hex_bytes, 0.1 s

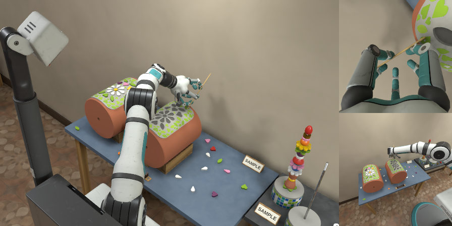R 164 1014 1467, 74 61 29, -44 11 89, 49, tips 0 -17 141, 38 0 145, 23 33 146, -23 33 146, -38 2 144. Base. Camera 1298, 3 61 79, 100 -4 0

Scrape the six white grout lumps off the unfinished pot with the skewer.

7F08347F0800800800C91800800800800800800800800800800800800800800800800800800
